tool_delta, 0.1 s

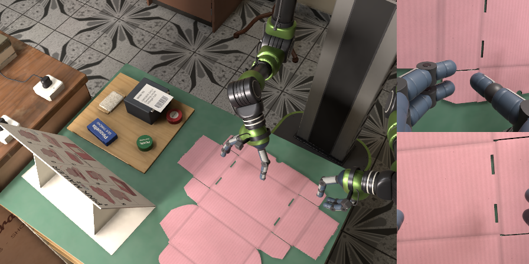R 95 1100 614, -23 94 -27, -78 -1 63, 120, tips 0 -69 146, 12 68 146, -12 68 146. L 318 1095 494, -46 88 6, -68 -40 61, 14, tips 0 16 145, 12 -15 147, -12 -15 147. Base. Camera 1989, -3 83 55, 100 4 0

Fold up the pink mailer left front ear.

R498481552497490500501t500500500i500500500m500500500 L468485516480495496501t500501500i500500500m500500500 B500500500
